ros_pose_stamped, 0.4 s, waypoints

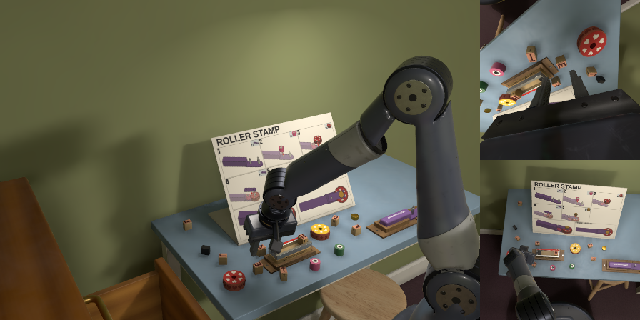R 485 27 78, 33 -18 -93, 53 85 2, 39. Base. Camera -54 778 743, 57 -70 -42, -78 -63 0
pose: {position: {x: 0.4854, y: 0.0266, z: 0.0778}, orientation: {x: 0.272, y: 0.943, z: -0.044, w: 0.186}}
gripper: {position: 0.0389}
base: {forward: 0.0000, left: 0.0000, turn_left: 0.000}

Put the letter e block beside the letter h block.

pose: {position: {x: 0.5024, y: 0.0269, z: 0.0295}, orientation: {x: 0.244, y: 0.949, z: -0.054, w: 0.192}}
base: {forward: 0.0000, left: 0.0001, turn_left: 0.000}
